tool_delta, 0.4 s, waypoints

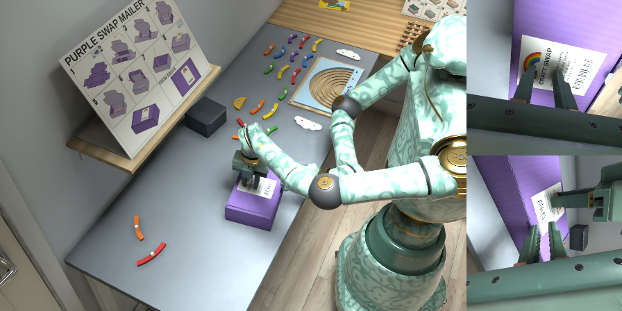R 157 1169 930, -82 50 26, -47 -87 16, 14. L 46 1190 954, -1 100 0, 95 1 -32, 28. Base. Camera 1272, -1 74 67, 100 1 0

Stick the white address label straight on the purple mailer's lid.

R437515474513498517534 L517500493499500500501 B500500500
